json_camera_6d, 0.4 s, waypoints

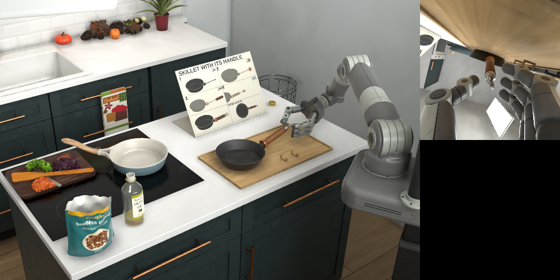R 342 -64 2350, -77 51 -38, 64 59 -49, 42, tips 0 -34 176, 30 31 178, 0 31 178, -30 31 178. Base. Camera 2099, 0 -87 -49
{"arm": {"position": [0.342, -0.064, 2.350], "rotation": [0.026, 0.622, 0.782, 0.637, 0.593, -0.493], "gripper": 0.042, "thumb": [0.000, -0.034, 0.176], "index": [0.030, 0.031, 0.178], "middle": [0.000, 0.031, 0.178], "ring": [-0.030, 0.031, 0.178]}, "base": [0.000, 0.000, 0.000]}

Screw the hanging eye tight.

{"arm": {"position": [0.342, -0.064, 2.349], "rotation": [0.045, 0.640, 0.767, 0.636, 0.573, -0.516], "gripper": 0.027, "thumb": [0.000, -0.024, 0.176], "index": [0.030, 0.021, 0.178], "middle": [0.000, 0.020, 0.178], "ring": [-0.030, 0.021, 0.178]}, "base": [0.000, 0.000, -0.001]}
